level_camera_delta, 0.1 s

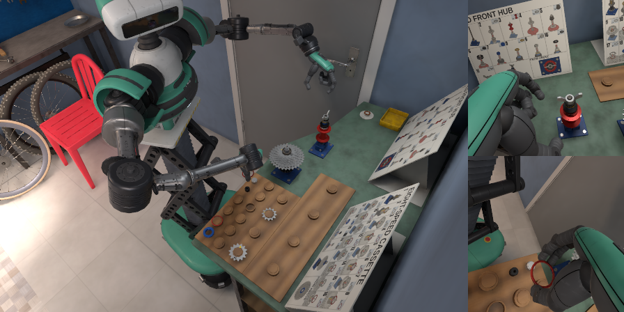R -43 842 681, 0 100 1, -6 -1 100, 36, tips 15 21 124, 24 71 126, 6 72 125, -10 43 56, -22 42 51. L 243 744 976, -19 90 -38, -89 1 46, 40, tips 15 -9 117, 15 -85 118, 6 -43 75, -9 -40 66, -21 -39 60. Base. Camera 995, -8 74 67, 99 10 0

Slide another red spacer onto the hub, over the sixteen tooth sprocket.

R540478530500500500485t500508499i500497500m500495499r500500500l501499501 L499500500500500500499t500499500i500500500m500500500r500500499l500500500 B500500500
